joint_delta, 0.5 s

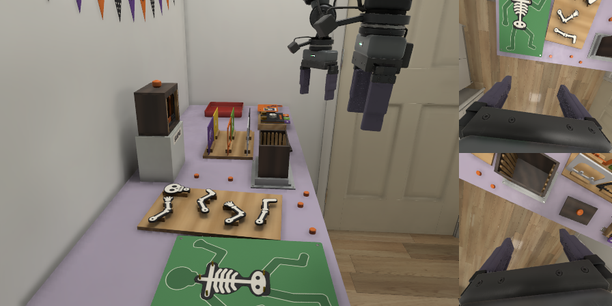R joints 71 4 -108 82 -68 -16 -47, 391 27 235, 0 1 -100, 57 -82 -1, 94. L joints 27 75 -45 97 -71 -16 -79, 388 484 295, 6 -1 -100, -4 -100 1, 94. Torso joints 786. Base. Camera 561 1037 441, 8 -92 -37, -100 -9 -1

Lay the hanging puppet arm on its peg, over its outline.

R500500500499500500500500 L501500500499499500499500 B497507479
